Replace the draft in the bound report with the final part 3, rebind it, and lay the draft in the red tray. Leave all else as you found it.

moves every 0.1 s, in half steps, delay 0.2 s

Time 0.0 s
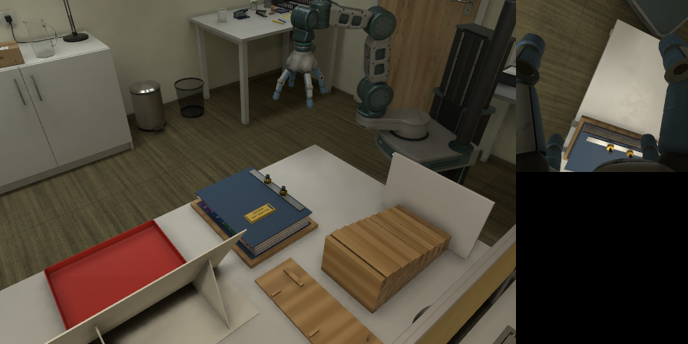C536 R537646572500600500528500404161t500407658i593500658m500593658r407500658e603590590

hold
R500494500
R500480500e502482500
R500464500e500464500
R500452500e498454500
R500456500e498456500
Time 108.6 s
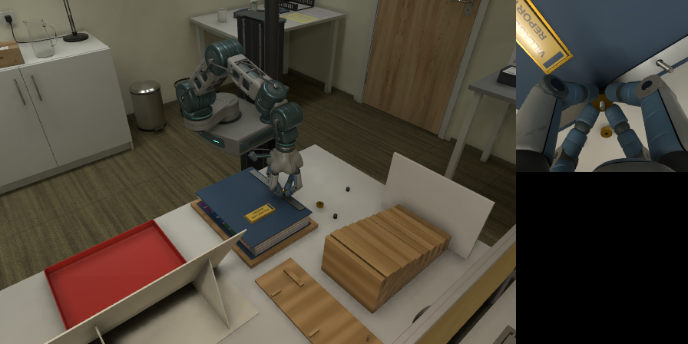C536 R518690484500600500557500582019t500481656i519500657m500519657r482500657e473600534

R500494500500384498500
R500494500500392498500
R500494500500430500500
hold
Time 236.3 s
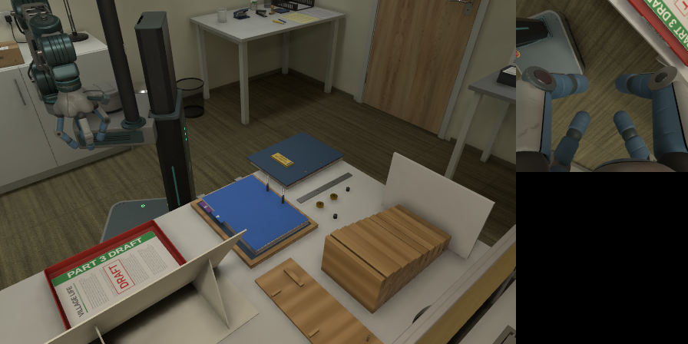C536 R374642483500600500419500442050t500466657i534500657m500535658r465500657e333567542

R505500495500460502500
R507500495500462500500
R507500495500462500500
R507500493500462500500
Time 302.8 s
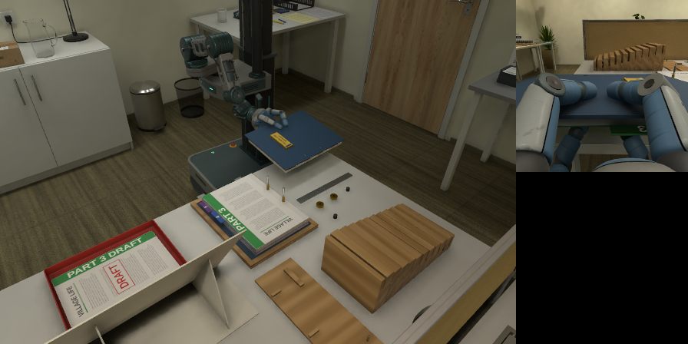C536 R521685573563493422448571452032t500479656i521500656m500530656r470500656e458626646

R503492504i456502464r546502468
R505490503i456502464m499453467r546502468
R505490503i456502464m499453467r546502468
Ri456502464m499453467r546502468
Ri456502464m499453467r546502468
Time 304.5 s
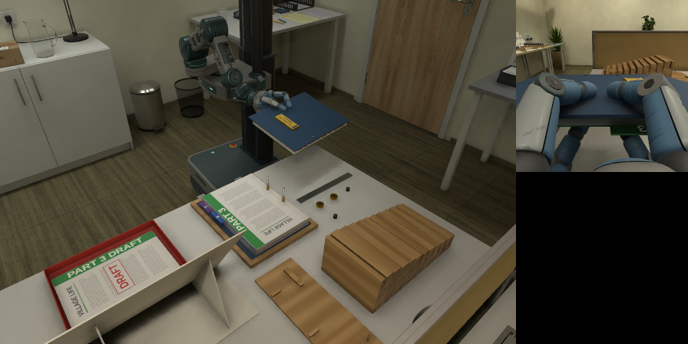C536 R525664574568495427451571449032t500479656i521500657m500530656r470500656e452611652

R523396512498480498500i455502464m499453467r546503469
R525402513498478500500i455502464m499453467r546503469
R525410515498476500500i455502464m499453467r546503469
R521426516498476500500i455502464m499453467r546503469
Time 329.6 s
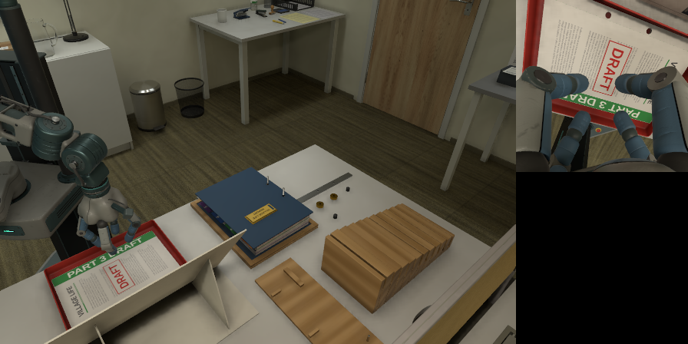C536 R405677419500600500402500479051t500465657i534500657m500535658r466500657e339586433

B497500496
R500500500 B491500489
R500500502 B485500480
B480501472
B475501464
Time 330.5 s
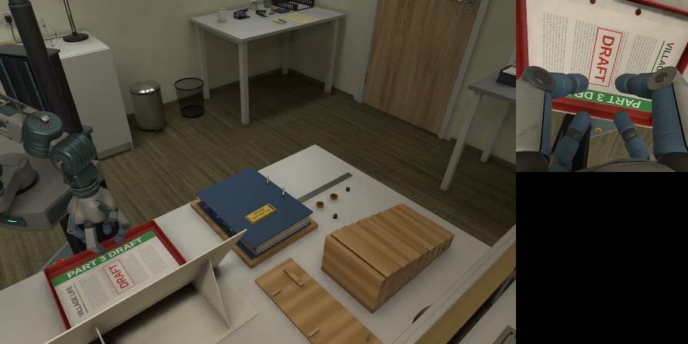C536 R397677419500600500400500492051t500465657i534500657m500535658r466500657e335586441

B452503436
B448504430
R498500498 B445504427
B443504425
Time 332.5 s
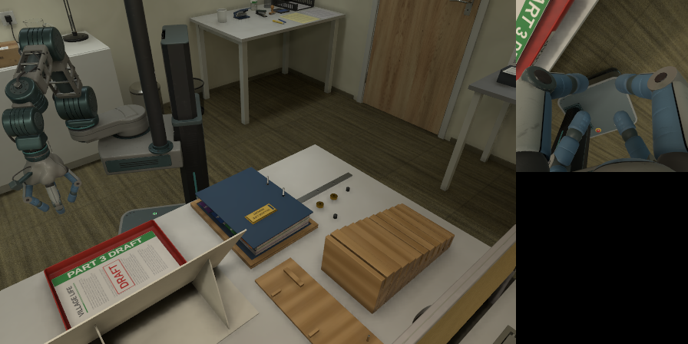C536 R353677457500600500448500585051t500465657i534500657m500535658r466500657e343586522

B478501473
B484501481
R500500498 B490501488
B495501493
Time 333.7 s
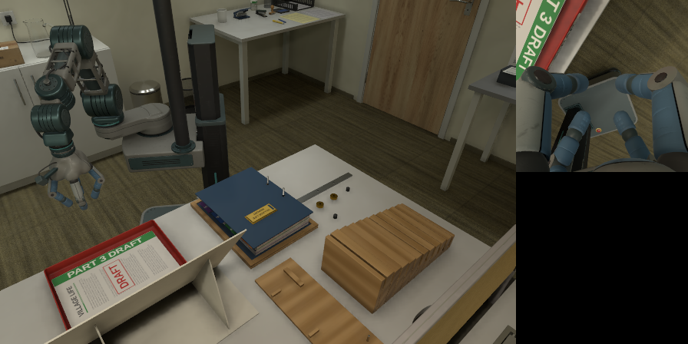C536 R372677460500600500451500587051t500465657i534500657m500535658r466500657e363586527

B456497578
B453496581
B450495585
B448495587
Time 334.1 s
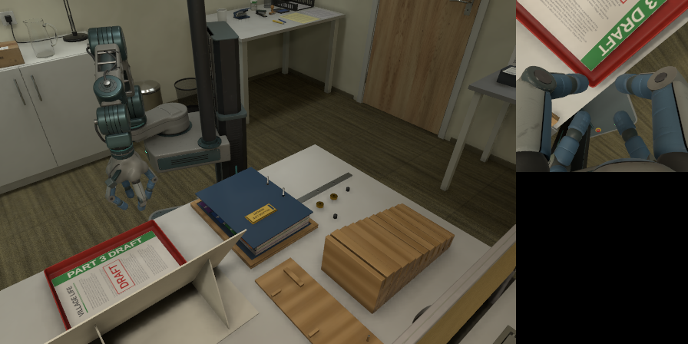C536 R414677458500600500434500575051t500465657i534500657m500535658r466500657e391586523

B447495586
B447494585
B447494583
B449495578
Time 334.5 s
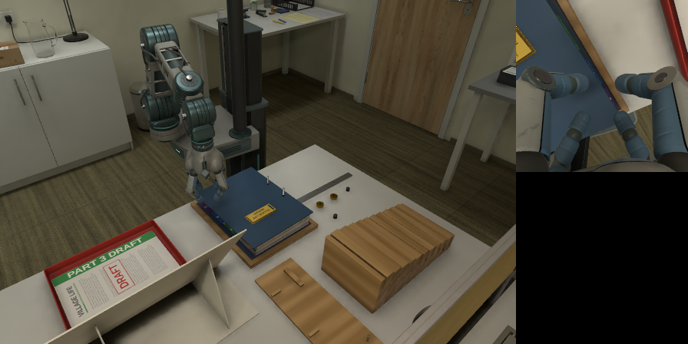C536 R467677469500600500417500556051t500465657i534500657m500535658r466500657e427586525

B451495573
B454495569
B458496563
B463496554
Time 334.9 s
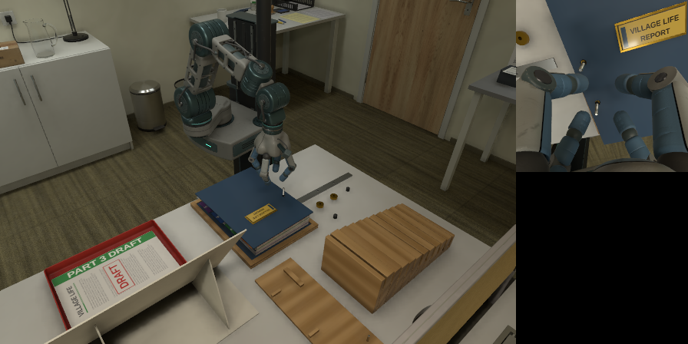C536 R514677491500600500406500535051t500465657i534500657m500535658r466500657e462586536

B467497547
R498500498 B472497538
B478498530
B485498521
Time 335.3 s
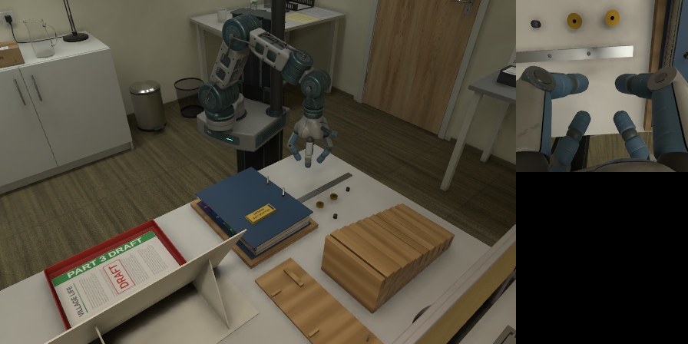C536 R543677513500600500402500519051t500465657i534500657m500535658r466500657e486586550

B491498512
R498500498 B496498505
hold
hold
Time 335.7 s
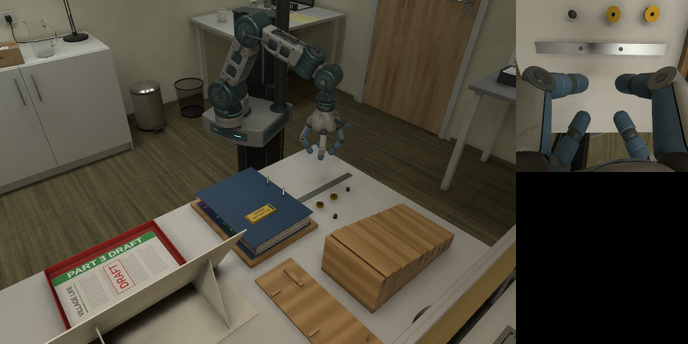C536 R552677522500600500401500513051t500465657i534500657m500535658r466500657e495586557

hold
R500500500t500499500i502500500m500502500r498500500 B500500500
R502508498t500497500i504500500m500503500r496500500
R505518493
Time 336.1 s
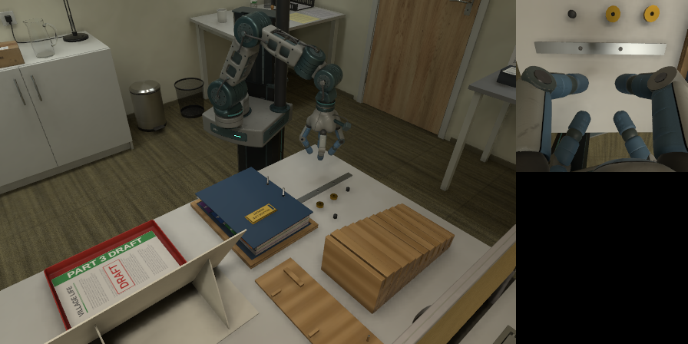C536 R552677521500600500401500513051t500465657i535500657m500535658r465500657e495586557

R512536488m500502500
R517550482500502500500t500499500
R521566480
R520572476
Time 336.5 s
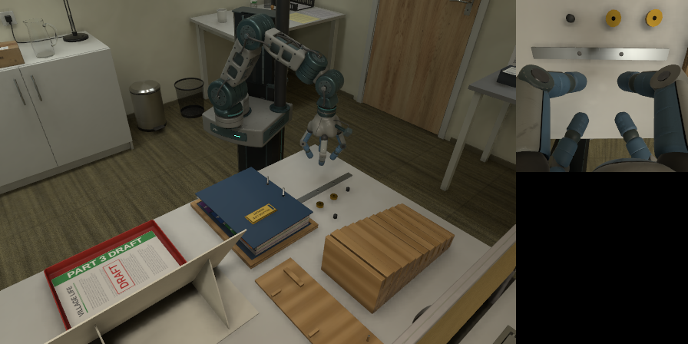C536 R553682520500600500401500513056t500462657i538500657m500537658r462500657e497587555

R518572478
R515566483498502498500
R510556490
R505546495
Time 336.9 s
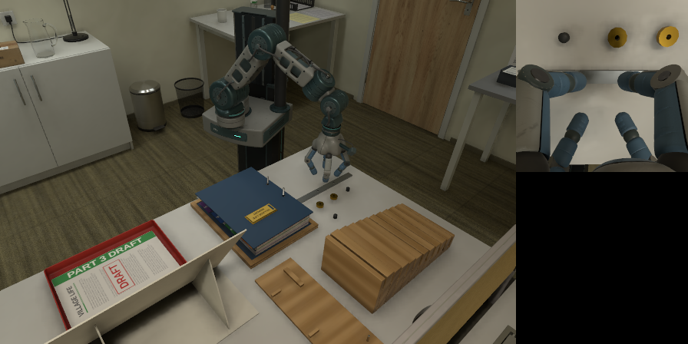C536 R557697515500600501401499514057t500462657i538500657m500538658r462500657e506593550

R502536498
R498526500500500500500
R498516500
R500510500
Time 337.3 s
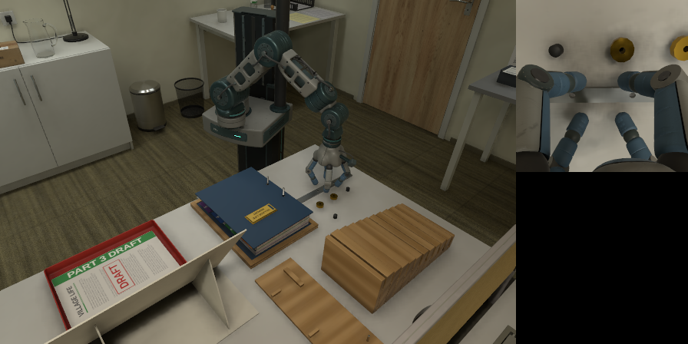C536 R558707514500600500401500515057t500462657i538500657m500538658r462500657e511598546

R500506500
R500504500
hold
hold
Rt500511500i488500500m500488500r511500500
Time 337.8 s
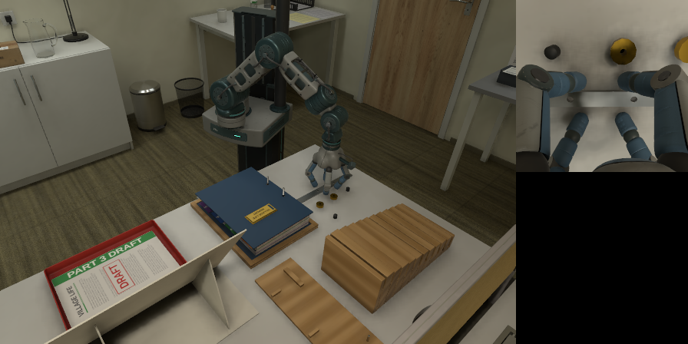C536 R558708514500600500401500515057t500462657i538500657m500538657r462500657e511599546

hold
Rt500512500i488500500m500488500r512500500
Rt500512500i488500500m500487500r512500500
Rt500506498i491500497m500491497r509500497
Rt500515492i477500488m500476488r523500488
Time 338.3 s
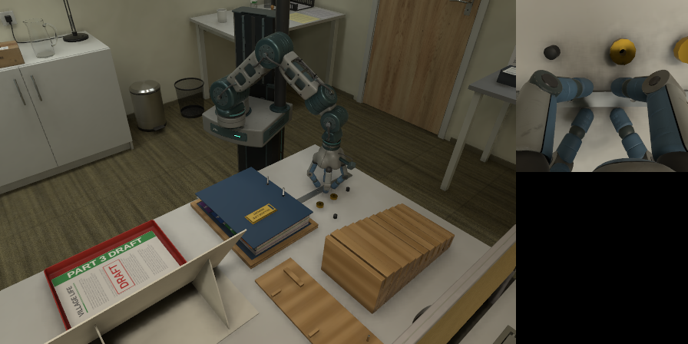C536 R558708514500600500401500515034t500474657i527500657m500527658r473500657e511599546

Rt500514493i478500489m500478489r521500489
Rt500513494m500479489r520500490
R500498502t500514494i478500489m500478489r521500490
R500494502i477500488m500477488r522500489
R498486500t500516493i476500487m500476487r523500488
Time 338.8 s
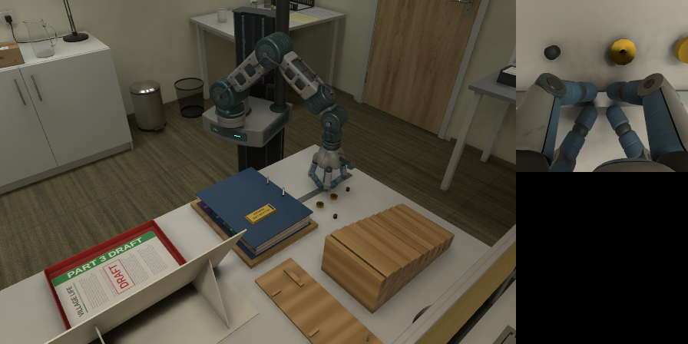C536 R558708514500600500401500515023t500479656i521500656m500521656r479500656e511599546

R498478498500498500500t500516492i475500486m500475486r525500487
R493468497500494500500t500517492i474500485m500473485r526500486
R487462494500488500500t500518491i473500484m500472484r527500485
R475454488500480500500t500518490i472500483m500471483r528500483
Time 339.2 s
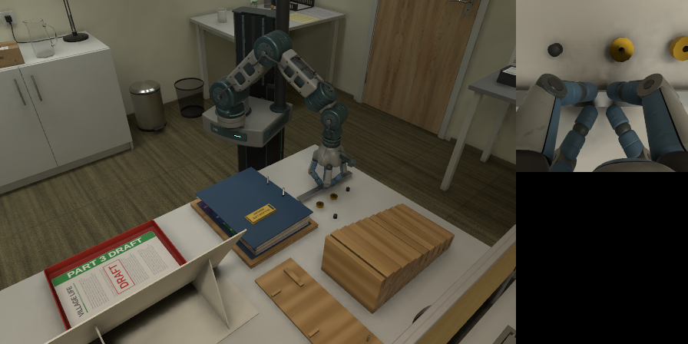C536 R558705514500600500401500514022t500480656i521500657m500521657r479500657e510598547

R466450482500472500500t500519489i471500482m500470481r529500482
R461448479500468500500t500520489i470500481m500469481r530500481
R457452478500464500500i469500481m500468480
R455458478500462502500t500521488i468500480m500467479r532500480
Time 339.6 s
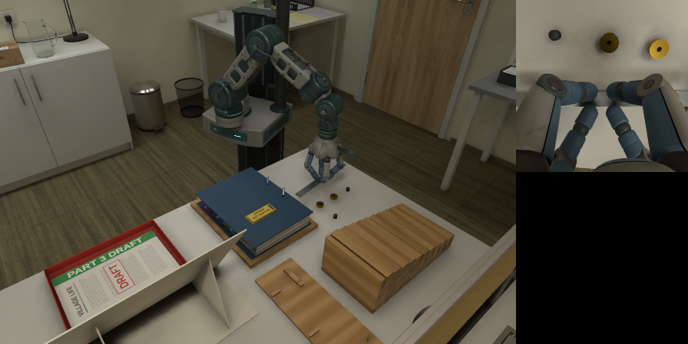C536 R553695511500600500400500498022t500480656i521500657m500521657r479500657e504594548

R455466478500462502500t500522488i467500479m500467478r533500479
R457474478502462500500t500523487i466500478m500466477r534500478
R455480476502462500500i465500476m500465476r534500476
R455484476500462500500t500524486i464500476m500464475r535500476
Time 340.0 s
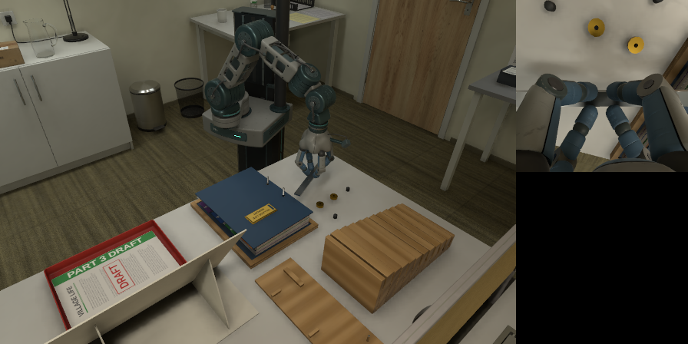C536 R544687506500600500404500471022t500480656i521500657m500521657r479500657e496590549

R457484478500462500500t500525485i463500475m500463474r536500475
R455482478500462502500i462500474m500462473r537500474
R455482476500464502500t500526484i461500473m500461472r538500473
R455484478500464500500i461500472m500460471r539500472
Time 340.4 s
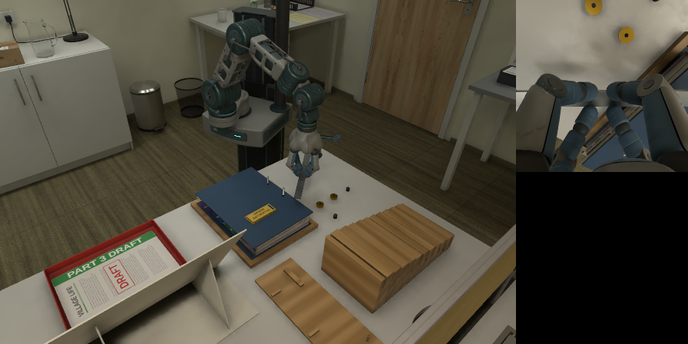C536 R534683502500600500416500445022t500480656i521500657m500521657r479500657e489589548

R455484478500462500500t500527483i460500471m500460470r540500471
R455486478500462500500i459500470m500459469r540500470
R457488476500462500500t500528482i458500469m500458468r541500469
R457492476500462500500t500529481i457500467m500457466r542500467
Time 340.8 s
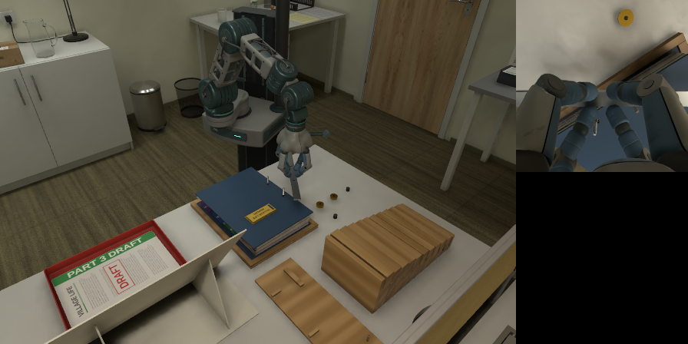C536 R525680497500600500434500425022t500480656i521500657m500521657r479500657e483588548

R455494478500462500500
R455496478500462500500t500530480i456500465m500456464r544500465
R455498478500462500500
R459498479500464500500t500531479i455500463m500454463r545500463
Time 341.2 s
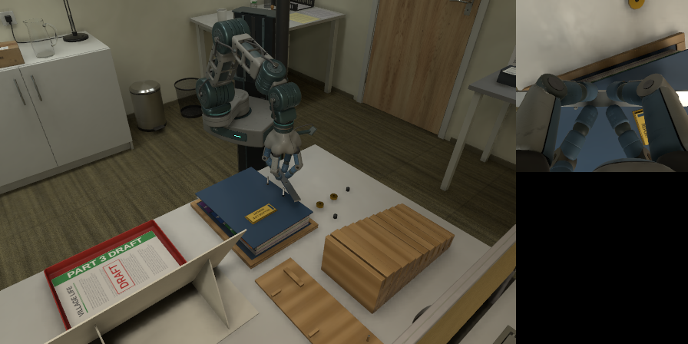C536 R516679492500600500458500409022t500480656i521500657m500521657r479500657e478588547

R464498481500468500500
R471498485500476502500
R480500492500484502500
R491500496498492500500
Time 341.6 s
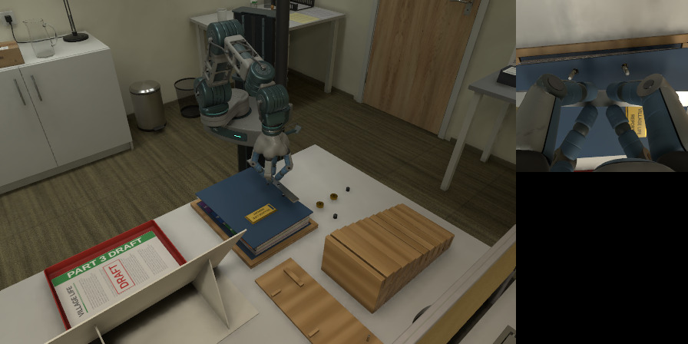C536 R507678488500600500481500402022t500480656i521500657m500521657r479500657e473588546

hold
R498500500500500500500
R500500500
hold
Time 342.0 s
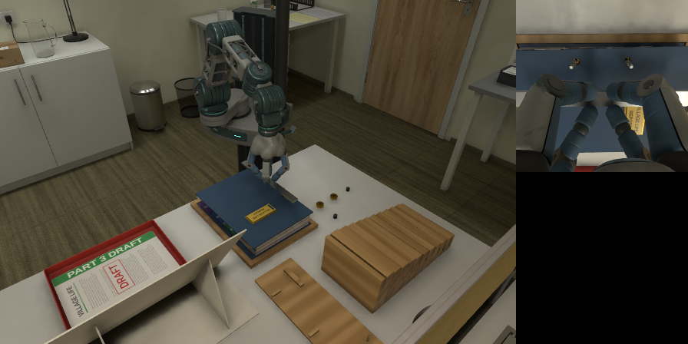C536 R505678487500600500487500401022t500480656i521500657m500521657r479500657e472588546

hold
R503500504
R507502507
R514504511
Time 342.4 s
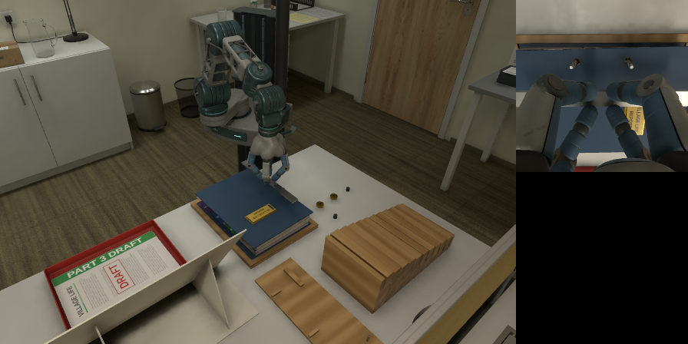C536 R505678487500600500487500401022t500480656i521500657m500521657r479500657e472589546

R519504515
R521504516
R521506516
R519508515
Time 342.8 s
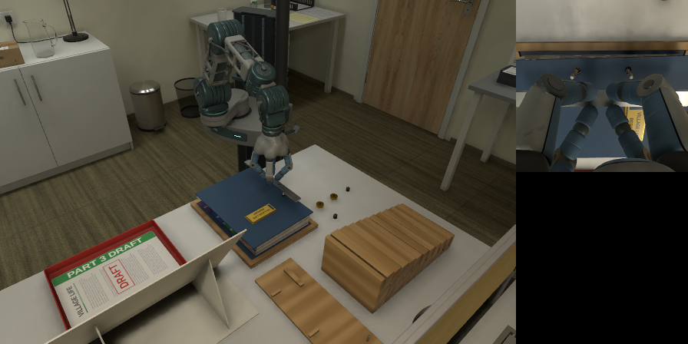C536 R509679489500600500487500401022t500480656i521500657m500521657r479500657e473588546

R512508512
R505508505
R502510502
R500510500
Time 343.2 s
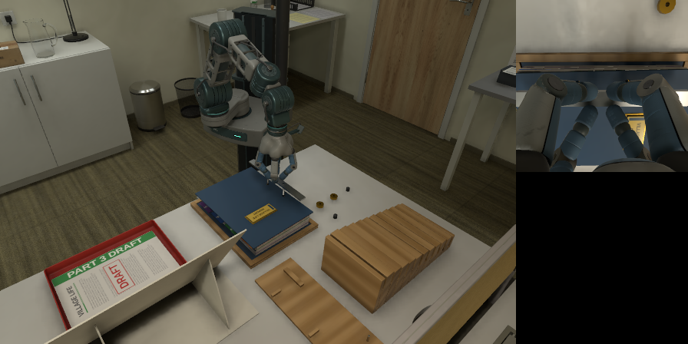C536 R512681492500600500487500401022t500480656i521500657m500521657r479500657e475588547

R500506500
hold
hold
hold
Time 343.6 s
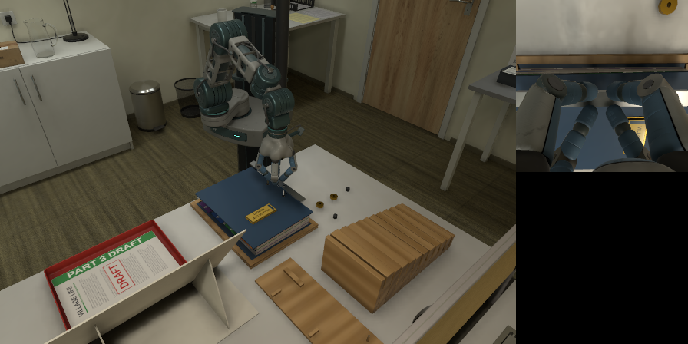C536 R512683492500600500487500401022t500480656i521500657m500521657r479500657e475589547

hold
R498500500500500498500
R498502500
R498504500
R502506500
R502506500
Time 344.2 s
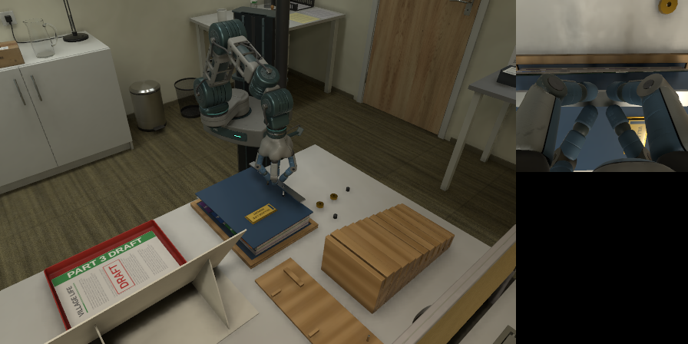C536 R512683492501600500487500401022t500480656i521500657m500521657r479500657e475588547

R500506500
R498508500
R500510500
R500510500
